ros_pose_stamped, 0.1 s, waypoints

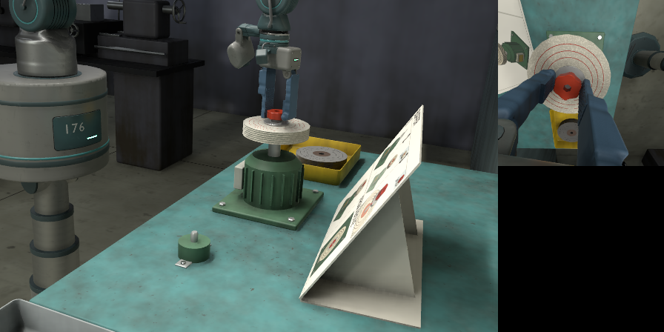R 661 158 218, 0 -1 -100, -100 0 0, 43. Camera 1328 -778 489, -57 75 -33, 78 62 5
pose: {position: {x: 0.6613, y: 0.1582, z: 0.2176}, orientation: {x: 0.706, y: -0.708, z: 0.007, w: 0.003}}
gripper: {position: 0.0429}

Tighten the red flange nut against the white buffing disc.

pose: {position: {x: 0.6642, y: 0.1692, z: 0.2170}, orientation: {x: 0.503, y: -0.864, z: 0.004, w: -0.007}}
gripper: {position: 0.0332}
